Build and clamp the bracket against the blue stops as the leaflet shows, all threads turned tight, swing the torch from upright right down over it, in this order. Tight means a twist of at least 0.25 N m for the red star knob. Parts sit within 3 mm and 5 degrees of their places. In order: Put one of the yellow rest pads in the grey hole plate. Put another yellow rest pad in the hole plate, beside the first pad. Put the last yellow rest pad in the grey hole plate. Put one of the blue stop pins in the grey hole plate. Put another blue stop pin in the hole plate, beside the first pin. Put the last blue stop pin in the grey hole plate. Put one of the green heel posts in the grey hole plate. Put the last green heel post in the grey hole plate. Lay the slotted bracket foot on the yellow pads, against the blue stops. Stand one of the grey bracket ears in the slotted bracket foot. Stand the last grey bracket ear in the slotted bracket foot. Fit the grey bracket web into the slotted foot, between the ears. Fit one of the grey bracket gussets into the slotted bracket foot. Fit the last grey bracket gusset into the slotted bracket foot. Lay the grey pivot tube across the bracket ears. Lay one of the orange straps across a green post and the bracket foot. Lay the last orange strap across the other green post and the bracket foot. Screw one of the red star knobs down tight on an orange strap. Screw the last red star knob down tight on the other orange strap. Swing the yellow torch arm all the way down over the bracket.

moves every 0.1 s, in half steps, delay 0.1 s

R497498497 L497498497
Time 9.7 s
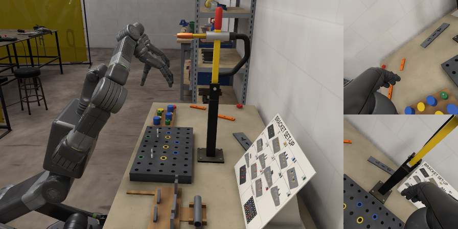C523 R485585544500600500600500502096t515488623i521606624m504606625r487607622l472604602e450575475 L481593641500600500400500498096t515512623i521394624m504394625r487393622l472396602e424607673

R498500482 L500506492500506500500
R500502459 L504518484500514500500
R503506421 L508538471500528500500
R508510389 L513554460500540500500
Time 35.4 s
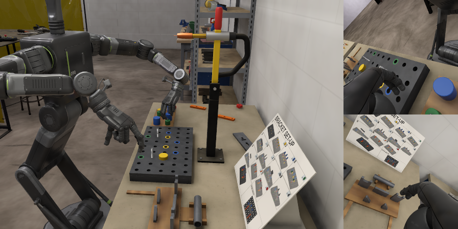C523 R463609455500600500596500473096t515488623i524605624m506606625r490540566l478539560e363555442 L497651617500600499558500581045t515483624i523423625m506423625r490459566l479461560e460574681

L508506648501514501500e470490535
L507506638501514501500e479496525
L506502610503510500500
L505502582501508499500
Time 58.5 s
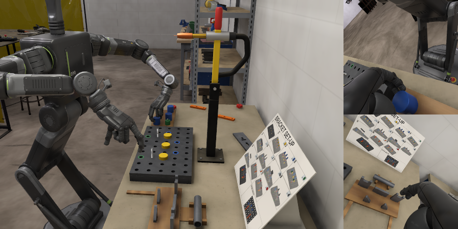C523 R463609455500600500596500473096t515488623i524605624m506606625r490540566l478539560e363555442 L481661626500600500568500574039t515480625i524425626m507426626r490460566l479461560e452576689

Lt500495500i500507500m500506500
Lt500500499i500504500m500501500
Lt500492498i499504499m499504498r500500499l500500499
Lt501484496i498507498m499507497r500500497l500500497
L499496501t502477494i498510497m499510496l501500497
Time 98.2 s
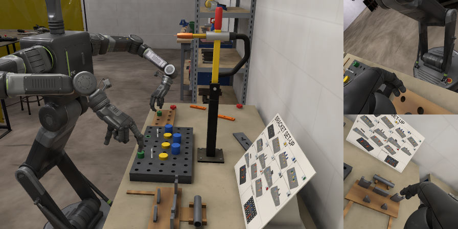C523 R463609455500600500596500473096t515488623i524605624m506606625r490540566l478539560e363555442 L482651643500600499565501576038t515480625i524428625m507427625r490460566l478461559e444569697

L508508565501506499500
L504504531
hold
hold
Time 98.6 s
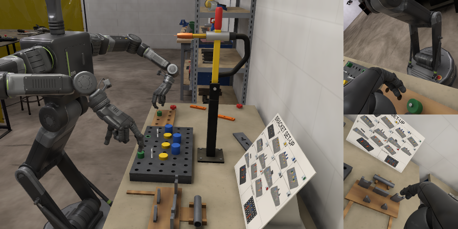C523 R463609455500600500596500473096t515488623i524605624m506606625r490540566l478539560e363555442 L483653657500600499568501574038t515480625i524428625m507427625r490460566l478461559e441569699

hold
hold
hold
L501498499
hold
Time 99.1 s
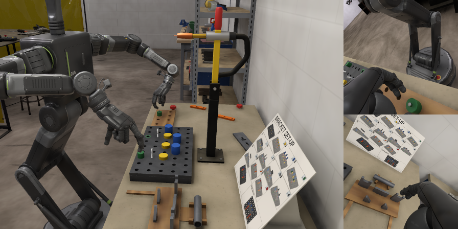C523 R463609455500600500596500473096t515488623i524605624m506606625r490540566l478539560e363555442 L483653657500600500568500574038t515480625i524428625m507427625r490460566l478461559e441569699

hold
hold
L499514499
L496530499
L496540499
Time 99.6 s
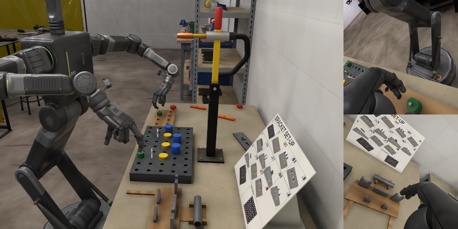C523 R463609455500600500596500473096t515488623i524605624m506606625r490540566l478539560e363555442 L484654657500600500568500574038t515480625i524428625m507427625r490460566l478461559e442569699

L497540500
L499536501
L497532500t500497500i500503500m500503500
L499520499t500494500i500505500m500505500
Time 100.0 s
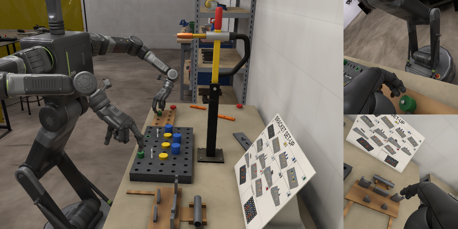C523 R463609455500600500596500473096t515488623i524605624m506606625r490540566l478539560e363555442 L483662657500600500568500574037t515480625i524428625m507427625r490460566l478461559e444573696

Li500505500m500505500
Lt500495500i500505500m500505500
Lt500495500i500505500m500505500
Lt499500500i500505500m500505500
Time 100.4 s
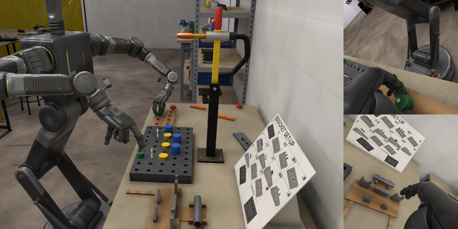C523 R463609455500600500596500473096t515488623i524605624m506606625r490540566l478539560e363555442 L483664657500600500568500574027t515475625i524433625m507432625r490460566l478461559e444574696

Lt500501500i500501500m500503500
Lt500494498i500503499m500502499
Lt501487497i499504498m499503498r500500497l501499498
Lt501483496i499506498m499504498
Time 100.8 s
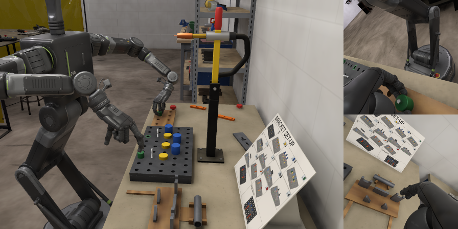C523 R463609455500600500596500473096t515488623i524605624m506606625r490540566l478539560e363555442 L483664657500600500568500574025t515475625i524435626m507435626r490460566l478461559e444574696

L500494500t501485496m499505497r500500497l501499497
L500476500m500506498r500500497
L500452497t502487497i499507498r500500497l500500498
L497420486500498500500l500500498
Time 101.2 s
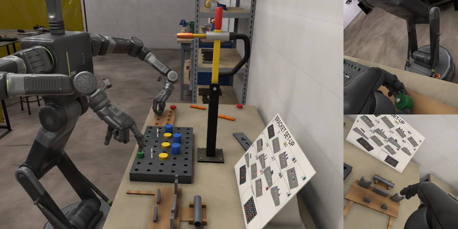C523 R463609455500600500596500473096t515488623i524605624m506606625r490540566l478539560e363555442 L483662657500600500568500574023t515472624i524435625m506434625r490460562l479460556e444573696

L492404465501496501500r500500497l500500498
L488416428500490500500e490472510
L481444394500486500500r500499497l500499498e510484495
L479476370500482500500
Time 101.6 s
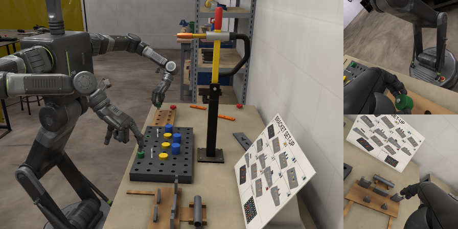C523 R463609455500600500596500473096t515488623i524605624m506606625r490540566l478539560e363555442 L482646646500600500564500577023t515473624i524435625m506435625r490460559l479460553e441567699

L478494363500480500500
L478502361499480501500t501487497r499499498l500499498
L478504363499480501500
L478504363499480501500e552516450
